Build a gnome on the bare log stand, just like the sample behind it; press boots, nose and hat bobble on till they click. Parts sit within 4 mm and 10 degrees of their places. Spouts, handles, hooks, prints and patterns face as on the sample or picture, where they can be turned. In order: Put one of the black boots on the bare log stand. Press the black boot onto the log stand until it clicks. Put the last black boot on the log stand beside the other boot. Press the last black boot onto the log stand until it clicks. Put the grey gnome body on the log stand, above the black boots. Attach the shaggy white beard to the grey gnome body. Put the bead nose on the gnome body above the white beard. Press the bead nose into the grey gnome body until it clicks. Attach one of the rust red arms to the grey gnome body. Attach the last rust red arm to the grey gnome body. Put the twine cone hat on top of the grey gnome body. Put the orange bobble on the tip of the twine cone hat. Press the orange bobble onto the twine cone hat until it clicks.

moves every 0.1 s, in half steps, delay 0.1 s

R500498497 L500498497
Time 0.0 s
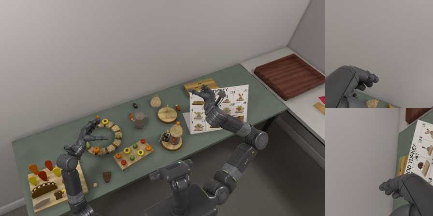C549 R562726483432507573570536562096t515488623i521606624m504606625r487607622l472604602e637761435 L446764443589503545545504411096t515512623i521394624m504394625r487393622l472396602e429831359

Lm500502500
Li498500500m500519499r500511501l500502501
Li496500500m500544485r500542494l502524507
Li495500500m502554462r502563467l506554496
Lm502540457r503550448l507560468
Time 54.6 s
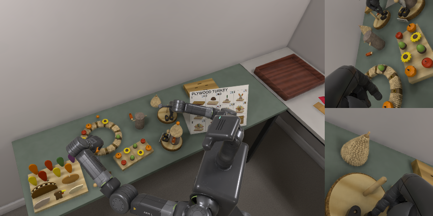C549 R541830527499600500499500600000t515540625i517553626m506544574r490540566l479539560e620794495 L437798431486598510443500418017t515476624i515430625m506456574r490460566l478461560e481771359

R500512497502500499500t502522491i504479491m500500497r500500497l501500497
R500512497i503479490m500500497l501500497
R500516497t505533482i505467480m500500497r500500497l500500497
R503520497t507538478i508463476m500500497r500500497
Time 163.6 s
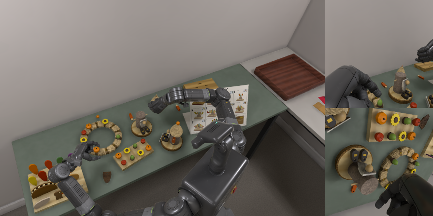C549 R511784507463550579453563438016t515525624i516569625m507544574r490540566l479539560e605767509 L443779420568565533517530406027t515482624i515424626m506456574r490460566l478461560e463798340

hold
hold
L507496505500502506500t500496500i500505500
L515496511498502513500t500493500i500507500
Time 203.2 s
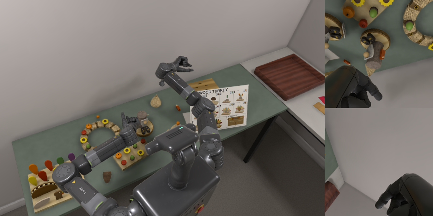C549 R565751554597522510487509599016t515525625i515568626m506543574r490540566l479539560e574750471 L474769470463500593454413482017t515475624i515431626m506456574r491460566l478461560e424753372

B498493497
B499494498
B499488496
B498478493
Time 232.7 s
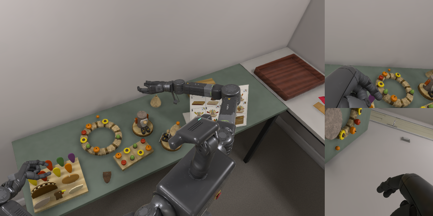C549 R499780543450542576414487450090t515494624i524599626m506599625r490540566l479539560e608738484 L396762385572557539548500412017t515475624i515430626m506456574r491460566l478461560e434762306

R522500544453556522500
R525506542451556523500
R528510536450556522500
R530516532450552522500
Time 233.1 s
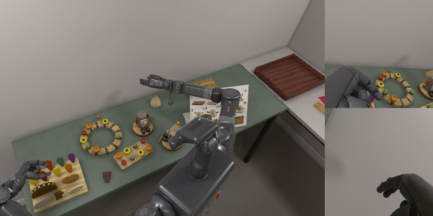C549 R504783551471561574407464493090t515494624i524599626m506599625r490540566l479539560e609745483 L396762385572557539548500412017t515475624i515430626m506456574r491460566l478461560e434762306

R532520528449552523500
R535526526449552523500
R534530521449552523500
R533534517449550523500
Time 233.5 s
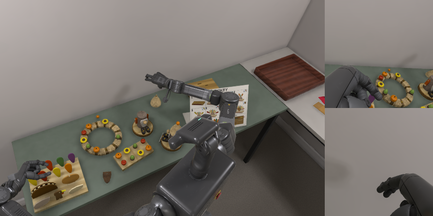C549 R511789555482580557419455538090t515494624i524599626m506599625r490540566l479539560e608750482 L396762385572557539548500412017t515475624i515430626m506456574r491460566l478461560e434762306

R530540511447550521500
R531546508446550520500
R526550506446548520500
R523556509446548520500
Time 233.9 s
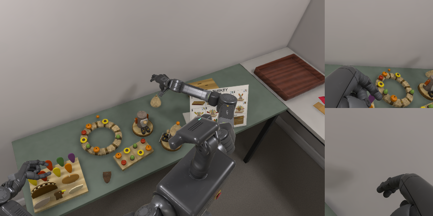C549 R517798556484594530444466576090t515494624i524599626m506599625r490540566l479539560e605753482 L396762385572557539548500412017t515475624i515430626m506456574r491460566l478461560e434762306

R516560513447546518500
R511566517450542516500
R504562523458534512500
R499554524468528509500e444516508
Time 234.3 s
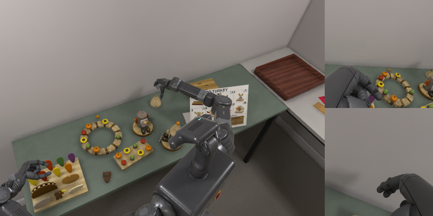C549 R519811558477597504471490595090t515494624i524599626m506599625r490540566l479539560e597757483 L396762385572557539548500412017t515475624i515430626m506456574r491460566l478461560e434762306

R495538522478518505500
R497524515487510503500
R499510508
R503502503500502500500
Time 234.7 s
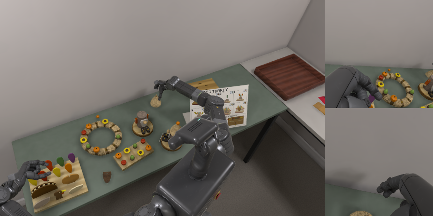C549 R518817562474596495480500598090t515494624i524599626m506599625r490540566l479539560e591759484 L396762385572557539548500412017t515475624i515430626m506456574r491460566l478461560e434762306

R502498499
hold
hold
R502504499
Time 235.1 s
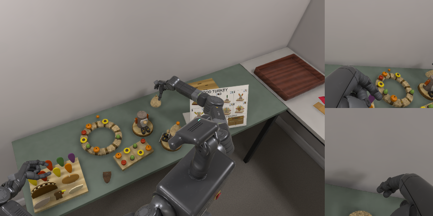C549 R518817562474597495480499598090t515494624i524599626m506599625r490540566l479539560e590759484 L396762385572557539548500412017t515475624i515430626m506456574r491460566l478461560e434762306

R499510498
R499522498
R497530497
R500538497
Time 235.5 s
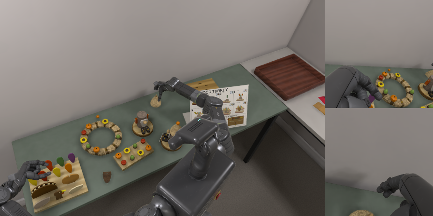C549 R518821562475597495480499598090t515494624i524599626m506599625r490540566l479539560e589761484 L396762385572557539548500412017t515475624i515430626m506456574r491460566l478461560e434762306

R497540497
R497538497
R497536497
R497532497
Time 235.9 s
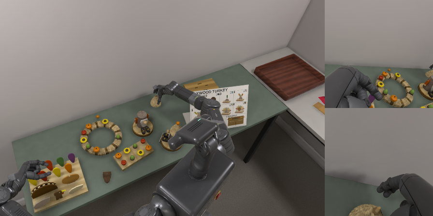C549 R517828561474597495480499598090t515494624i524599626m506599625r490540566l479539560e586763483 L396762385572557539548500412017t515475624i515430626m506456574r491460566l478461560e434762306

R499530498
R499526498
R499522498
R500514497
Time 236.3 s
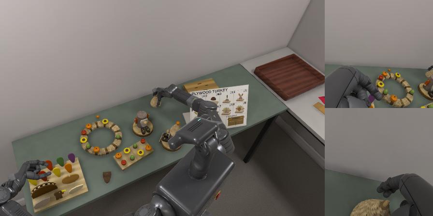C549 R516834561475597495480499598090t515494624i524599626m506599625r490540566l479539560e583766482 L396762385572557539548500412017t515475624i515430626m506456574r491460566l478461560e434762306

R500508497
R502502499
hold
hold
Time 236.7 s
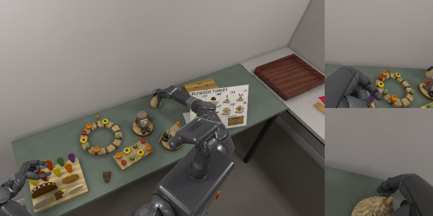C549 R516836561475597495480499598090t515494624i524599626m506599625r490540566l479539560e582767481 L396762385572557539548500412017t515475624i515430626m506456574r491460566l478461560e434762306

Rt500504500i500498500m500498500
Rt500506500i500496500m500495500
hold
Rt500505500i500497500m500495500
Rt499505500i500497500m500495500
Rt499505500i500497500m500495500
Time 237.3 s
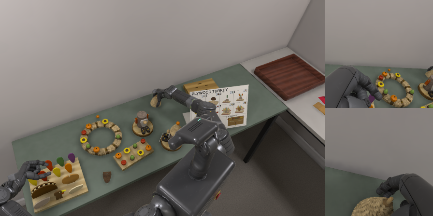C549 R516836561475597496480499598079t516501624i523595626m506594625r490540566l479539560e582767481 L396762385572557539548500412017t515475624i515430626m506456574r491460566l478461560e434762306

Rt500505500i500497500m500495500
Rt500505500i500497500m500495500
Rt500505500i500497500m500495500
Rt500505500i500497500m500495500
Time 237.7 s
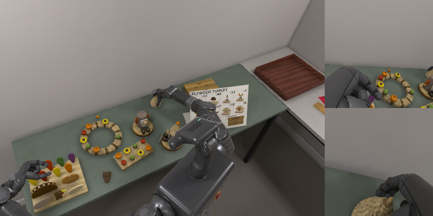C549 R516836561475597496480499598067t515507624i523591626m506587625r490540566l479539560e582767481 L396762385572557539548500412017t515475624i515430626m506456574r491460566l478461560e434762306

Rt500499500i500497500m500500499
Rt500499500i500497500m500501500
Ri500496500
hold
Ri500496500
Ri500496500
Rt500504500i500500499m500498500
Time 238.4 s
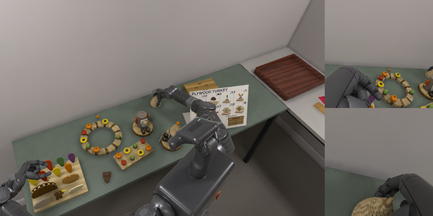C549 R516836561475597496480499598065t515506624i523584626m506587626r490540566l479539560e582767481 L396762385572557539548500412017t515475624i515430626m506456574r491460566l478461560e434762306

Rt500509500i500499500m500496499r500500498l500500498
Rt500511500i500498500m500496499r500500497l501500497
Ri500495500m500495499r500500497
Ri500494500r500500497l501501497
Rr500500497
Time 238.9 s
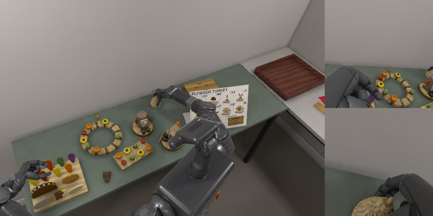C549 R516836561475597496480499598062t515509624i524584625m506586625r490540563l479539557e582767481 L396762385572557539548500412017t515475624i515430626m506456574r491460566l478461560e434762306

Rr500500497l500500498
Rr500500497l500500498
R502494499
R502484499t501509500r500501497l500501498
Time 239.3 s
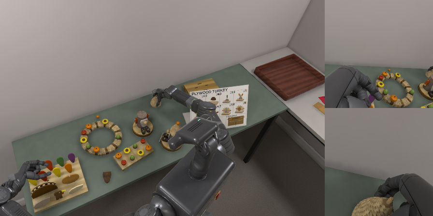C549 R516836561475597495480499598061t515509624i524584626m506586625r490540560l479540554e582767481 L396762385572557539548500412017t515475624i515430626m506456574r491460566l478461560e434762306

R502468499
R502450499500498500500
R498434491496492498500i499496500r500501499l500501499
R492422481492480494500
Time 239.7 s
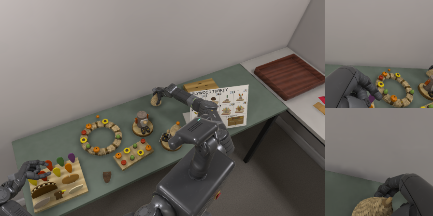C549 R516832561475597495480499598061t515508625i524584626m506586625r490541557l479541552e584765482 L396762385572557539548500412017t515475624i515430626m506456574r491460566l478461560e434762306

R483420465489470491500
R478428453488464489500r499501499e508464512
R475436443488460492500e505468512
R474444441489458493500
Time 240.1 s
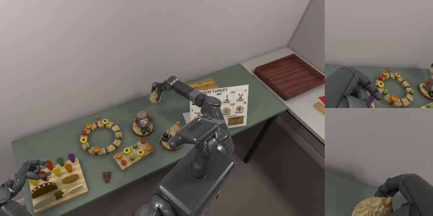C549 R513818555481597486464507593061t515508625i523584626m506586625r490542556l478541551e587759484 L396762385572557539548500412017t515475624i515430626m506456574r491460566l478461560e434762306

R474448438490458495500
R472452437492458496500
R474456438493458498500
R472458437494458500500
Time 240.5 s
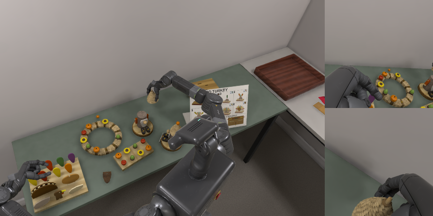C549 R508807542491596475438514577061t515509625i523584626m506586625r490542556l478542551e587755486 L396762385572557539548500412017t515475624i515430626m506456574r491460566l478461560e434762306

R474460438494458500500
R475462440494458502500
R476466441495458504500
R476470441497458505500
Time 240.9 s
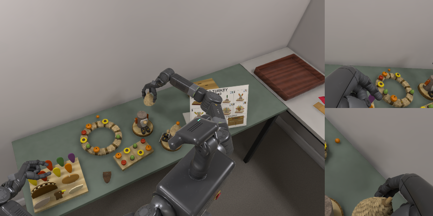C549 R503800532498596471421517559061t515509625i523584626m506586625r490542556l478542551e586754486 L396762385572557539548500412017t515475624i515430626m506456574r491460566l478461560e434762306

R476472444500458506500
R479476447499458508500
R481480450501458510500
R483488452501458510500
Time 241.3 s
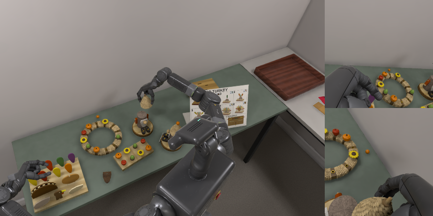C549 R498795521503595470407514534061t515509625i523584626m506586625r490542556l478542551e584754486 L396762385572557539548500412017t515475624i515430626m506456574r491460566l478461560e434762306

R482494455502460509500
R485502458503460510500e485508497
R490512467502464512500e487508498
R494524474502468512500
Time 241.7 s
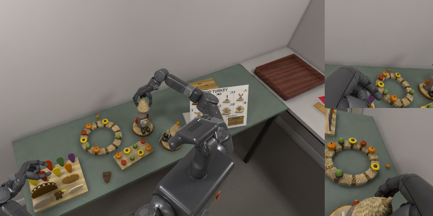C549 R494795512505596473400506505061t515509625i523584626m506586625r490542556l478542551e581756485 L396762385572557539548500412017t515475624i515430626m506456574r491460566l478461560e434762306

R496528483502474509500t499509500m500495500
R498526491502482506500
R500516497
R502508499
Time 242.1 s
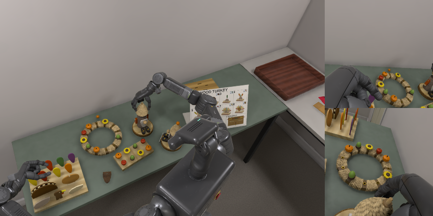C549 R493799509504597475401501489061t515508625i523584626m506586625r490542556l478542551e579758485 L396762385572557539548500412017t515475624i515430626m506456574r491460566l478461560e434762306

hold
hold
hold
R503500500
R504504499t501509500
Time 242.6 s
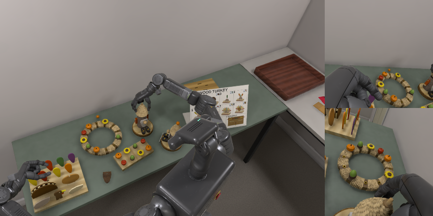C549 R493801509504597475401501489061t514508625i523584626m506586625r490542556l478542551e579759485 L396762385572557539548500412017t515475624i515430626m506456574r491460566l478461560e434762306

R504510499499500498500
R504514499
R502516499
R502518499
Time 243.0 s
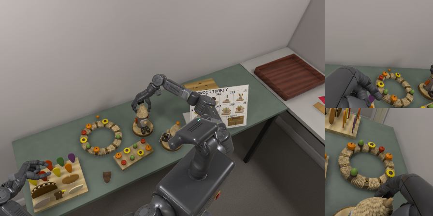C549 R493803509504597475401502489061t515508625i523584626m506586625r490542556l478542551e579759484 L396762385572557539548500412017t515475624i515430626m506456574r491460566l478461560e434762306

R502516499
R504514499
R502508499
R502504499
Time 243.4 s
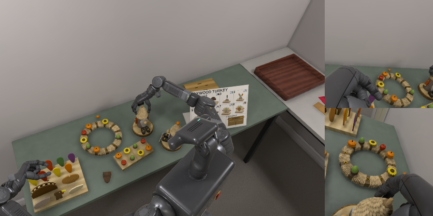C549 R493806509505597475401502489061t515508625i523584626m506586625r490542556l478542551e579761484 L396762385572557539548500412017t515475624i515430626m506456574r491460566l478461560e434762306

hold
R503500500
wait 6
R503500497
hold
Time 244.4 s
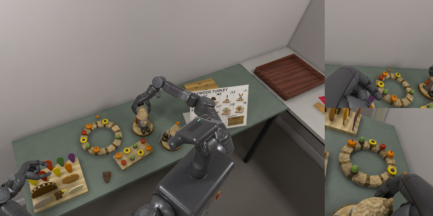C549 R493807509504597475401501489061t515508625i523584626m506586625r490542556l478542551e579761484 L396762385572557539548500412017t515475624i515430626m506456574r491460566l478461560e434762306

hold
R503500500
hold
Rt501504500i500498500m500498500
Rt499500500i500499500m500499500
Rt500499500i500501500m500501500
Rt500499500i500502500m500502500
Rt500498500i500503500m500503500
Rt500497500i500503500m500503500
Rt500494500i500507500m500505500r500500503l500499502
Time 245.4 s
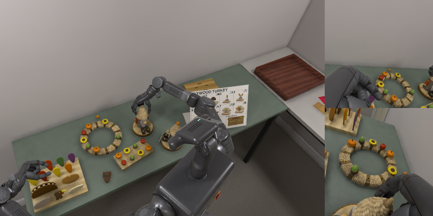C549 R493807509504597475401502489067t515506625i524587626m506589625r490542556l478542551e579761484 L396762385572557539548500412017t515475624i515430626m506456574r491460566l478461560e434762306

Rr500499504l501497503
Rr501497504l501498505
Rr500499505l500499503
R502494499r500499504l500500502
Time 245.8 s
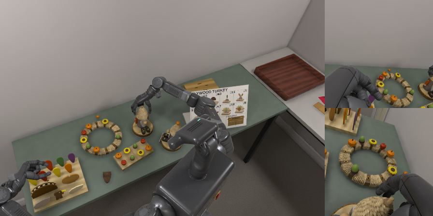C549 R493807509505597475401502489077t515501625i524593626m506593625r490541560l479539555e579761484 L396762385572557539548500412017t515475624i515430626m506456574r491460566l478461560e434762306

R501492502r500501503l500500502
R501482504r500500502
R501470507r500500502l501500502
R498452510l501500502
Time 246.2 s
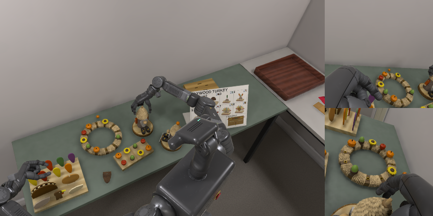C549 R493806510504597475401502489077t515500625i524593626m506593625r490541564l478539558e578761484 L396762385572557539548500412017t515475624i515430626m506456574r491460566l478461560e434762306

R499438514r500500501
R497432515
R497436515
R499448511
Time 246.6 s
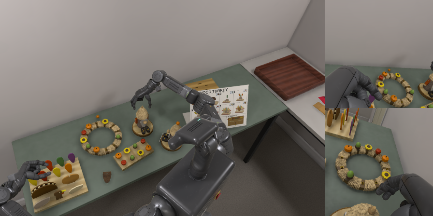C549 R493796512504597475401501489077t515500625i524593626m506593625r490540566l479539559e577756485 L396762385572557539548500412017t515475624i515430626m506456574r491460566l478461560e434762306

R499464508
R501478504
hold
hold
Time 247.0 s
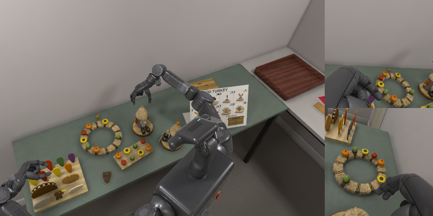C549 R492788514504597475401502489077t515500625i524593626m506593625r490540566l479539559e574753486 L396762385572557539548500412017t515475624i515430626m506456574r491460566l478461560e434762306

hold
R503478500
R503460500
R502444499e497474505
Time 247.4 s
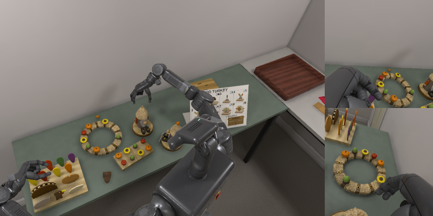C549 R492786515504597475401502489077t515500625i524593626m506593625r490540566l479539559e574753486 L396762385572557539548500412017t515475624i515430626m506456574r491460566l478461560e434762306

R503448497e495472507
R502464499
hold
hold
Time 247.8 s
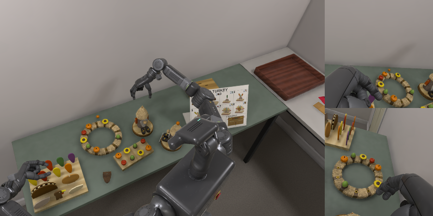C549 R492778515504597475401502489077t515500625i524593626m506593625r490540566l479539559e574748487 L396762385572557539548500412017t515475624i515430626m506456574r491460566l478461560e434762306

hold
hold
B500501497
B502503487
B504506472
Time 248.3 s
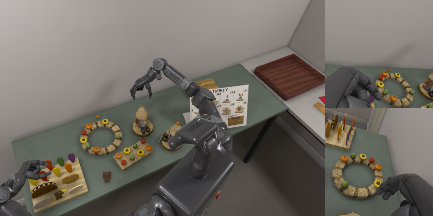C549 R494778515504597475401502490077t515500625i524593626m506593625r490540566l479539559e575748486 L396761387573557539547500412017t515475624i515430626m506456574r491460566l478461560e432762307

B506510456
B508512444
B510514435
B511515430
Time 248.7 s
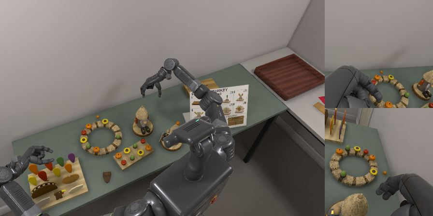C549 R512778520500597474400502505077t515500625i524593626m506593625r490540566l479539559e587748480 L396762408578557527533500406017t515475624i515430626m506456574r491460566l478461560e420762324

B512517425
B511517424
B510515429
B509514436
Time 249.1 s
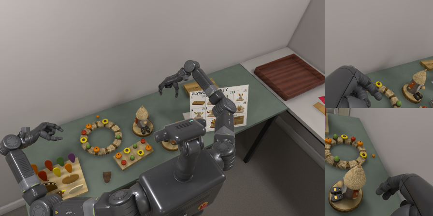C549 R535778522495597475403502524077t515500625i524593626m506593625r490540566l479539559e600748470 L400762435581557512514500401017t515475624i515430626m506456574r491460566l478461560e409762344

B508512445
B507509457
B505506471
B502503486
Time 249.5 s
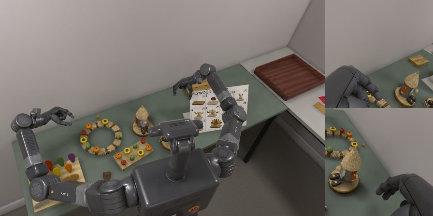C549 R554778521491597476408502539077t515500625i524593626m506593625r490540566l479539559e612748457 L407762456582557499498500400017t515475624i515430626m506456574r491460566l478461560e401762368

B500502491
B500504484
B500509468
B501513453
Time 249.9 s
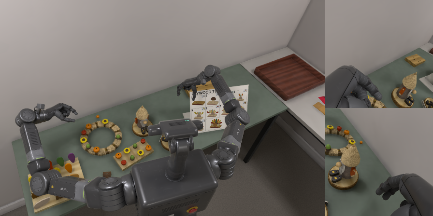C549 R562778519490597476410501544077t515500625i524593626m506593625r490540566l479539559e615748452 L411761461582557495493500400017t515475624i515430626m506456574r491460566l478461560e399762374

B501516441
B502517433
B502519427
B502520425
